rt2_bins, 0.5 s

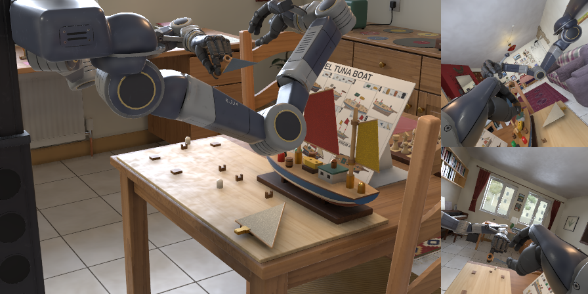R 527 42 403, -25 67 -69, 20 74 64, 22, tips 15 29 124, 23 66 125, 6 65 125, -10 40 66, -21 39 60. L 481 154 301, -9 -70 -71, -5 72 -70, 0, tips 15 -40 125, 16 -54 126, 6 -44 66, -10 -41 59, -21 -41 53. Base. Camera -359 -1230 651, 50 81 -32, 85 -52 -1

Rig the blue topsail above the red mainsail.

0 128 128 128 128 128 128 198 128 128 128 128 128 128 128 128 128 128 128 128 128 128 128 117 106 155 110 109 85 255 128 128 128 128 128 128 128 128 128 128 128 128 128 128 128 128 128 128
